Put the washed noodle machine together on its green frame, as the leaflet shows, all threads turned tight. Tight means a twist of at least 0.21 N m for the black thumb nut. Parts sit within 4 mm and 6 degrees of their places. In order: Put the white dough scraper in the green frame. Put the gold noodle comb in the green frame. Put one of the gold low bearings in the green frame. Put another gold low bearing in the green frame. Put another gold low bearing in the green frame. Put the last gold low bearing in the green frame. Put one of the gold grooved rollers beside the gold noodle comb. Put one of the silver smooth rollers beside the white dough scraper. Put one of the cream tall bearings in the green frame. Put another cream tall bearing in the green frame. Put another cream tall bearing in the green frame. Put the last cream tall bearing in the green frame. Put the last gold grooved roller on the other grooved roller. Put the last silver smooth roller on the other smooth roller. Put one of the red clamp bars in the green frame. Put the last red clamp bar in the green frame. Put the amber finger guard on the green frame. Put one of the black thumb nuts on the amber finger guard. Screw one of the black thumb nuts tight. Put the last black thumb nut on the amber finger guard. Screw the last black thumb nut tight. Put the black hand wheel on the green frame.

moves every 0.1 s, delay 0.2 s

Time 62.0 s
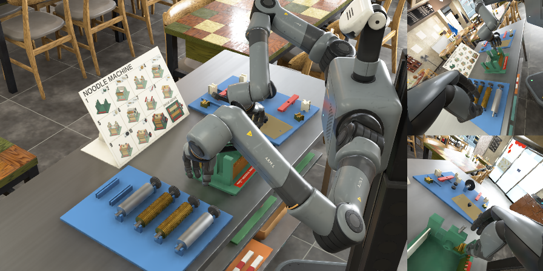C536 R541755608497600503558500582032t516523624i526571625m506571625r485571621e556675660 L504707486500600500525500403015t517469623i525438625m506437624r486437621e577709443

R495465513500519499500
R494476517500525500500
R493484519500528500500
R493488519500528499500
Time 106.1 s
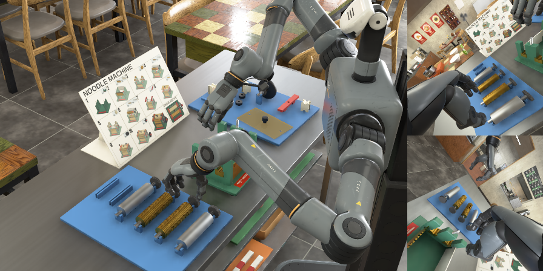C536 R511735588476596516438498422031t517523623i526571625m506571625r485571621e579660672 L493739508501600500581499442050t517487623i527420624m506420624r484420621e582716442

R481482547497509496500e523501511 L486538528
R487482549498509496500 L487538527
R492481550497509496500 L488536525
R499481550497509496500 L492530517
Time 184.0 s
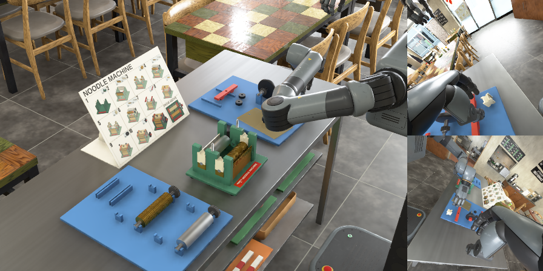C536 R638708746500600500417500444031t517523623i526570625m506570625r485570621e731674719 L604763681500600500458500409033t517478624i526428625m506428624r485428621e561720573

L504512506
L501504501501500500500
hold
L499500499
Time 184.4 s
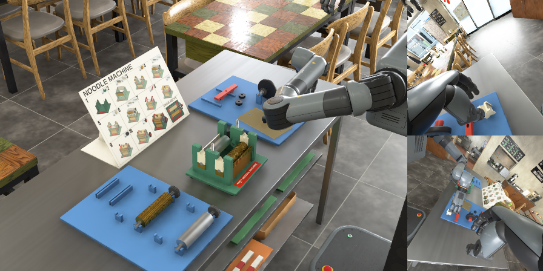C536 R638708746500600500417500444031t517523623i526570625m506570625r485570621e731674719 L608769687500600500457500410033t517478624i526428625m506428624r485428621e563725582

hold
hold
L498510501
L497519502500501500500e502504500
L498522502
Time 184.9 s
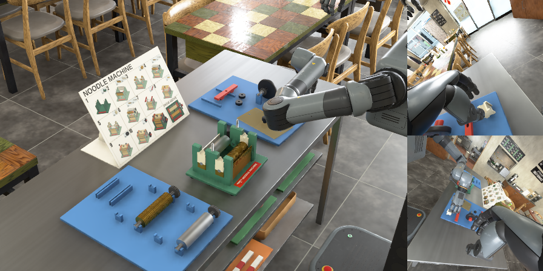C536 R638708746500600500417500444031t517523623i526570625m506570625r485570621e731674719 L608770687500600500457500410033t517478624i526428625m506428624r485428621e563726582

L498522501
L500519500
L500514500
L500507500
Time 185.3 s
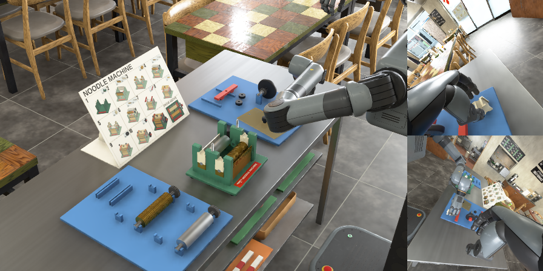C536 R638708746500600500417500444031t517523623i526570625m506570625r485570621e731674719 L607779687500600500456500410033t517478624i526428625m506428624r485428621e565729582

hold
hold
L500500499t500496500i500503500m500502501r500503500
Lt500494500i499508500m500508501r501508500
L500500500t500494500m500510500r501510500
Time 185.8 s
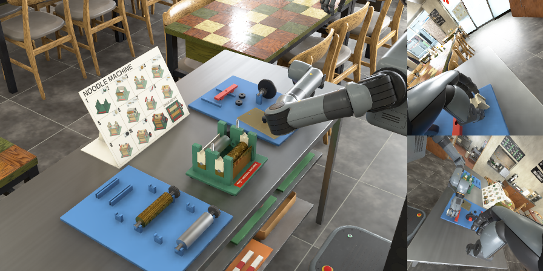C536 R638708746500600500417500444031t517523623i526570625m506570625r485570621e731674719 L607783688500600500456500410033t517478624i526428625m506428624r485428621e565730582

Lt500495500m500506500r500505500
Lt500499500i500502500r500504500
Lt500494498i500503499m500501499r500504500
Lt501489496i500505498m500503498
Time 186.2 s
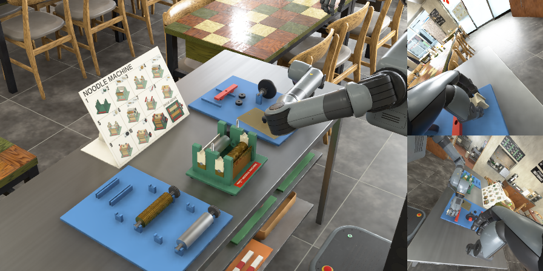C536 R638708746500600500417500444031t517523623i526570625m506570625r485570621e731674719 L607783687500600500456500410021t517473624i525435625m506436625r486437621e565731582

Lt501486496i499507498m500504498
L500498500
L500489500
L500477499
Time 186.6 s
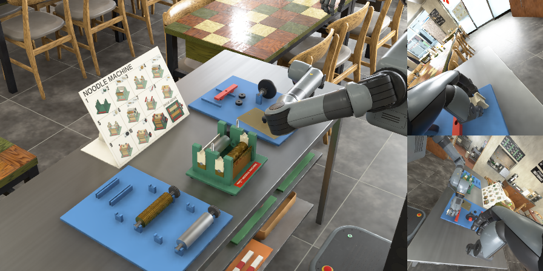C536 R638708746500600500417500444031t517523623i526570625m506570625r485570621e731674719 L607783687500600500456500410019t517471623i525436624m506436625r486441621e565731582

L498463498m500505498
L494455495
L484460486499501499500
L473469477
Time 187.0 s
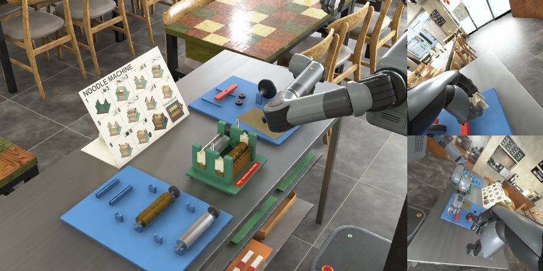C536 R638708746500600500417500444031t517523623i526570625m506570625r485570621e731674719 L607773687500600500456500410019t517471623i525436625m506436625r486441621e564726581

L465476471500502500500
L462481468500502500500
L461483467499502500500
L461484467499502500500
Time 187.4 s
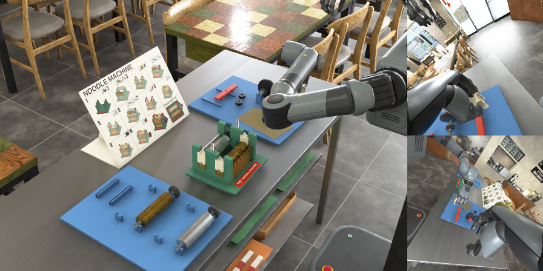C536 R638708746500600500417500444031t517523623i526570625m506570625r485570621e731674719 L596758678500600500455500411019t517471623i525436625m506436625r486441621e560717571

L461483467499502500500e504481465
L461483467499502500500e505481469
L461483467e507484471
L461483468499502499500e508486474
